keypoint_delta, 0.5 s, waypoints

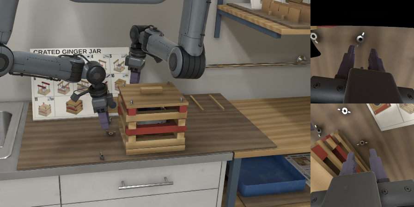R -65 508 1424, -10 99 1, 17 1 99, 30. L -163 611 1277, 17 98 10, 6 9 -99, 30. Base. Camera 680, 2 38 92, 100 -4 0

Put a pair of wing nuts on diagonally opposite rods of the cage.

R488558519554495478488503466 L500500500 B500500500
